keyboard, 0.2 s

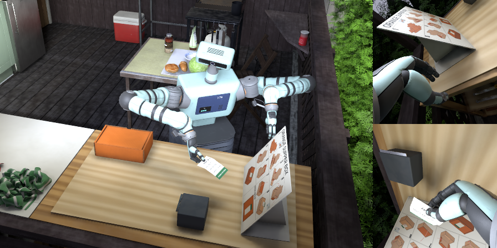R 111 1085 1319, 60 0 -80, -1 100 0, 0, tips 12 34 104, 17 42 105, 3 42 105. L 447 1132 1596, 2 100 -9, -10 9 99, 37, tips 12 -15 104, 18 -64 105, 4 -64 105. Base. Camera 1263, 2 56 83, 100 -4 0

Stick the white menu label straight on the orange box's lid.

R> d29 r8 w30 e5 L> x1
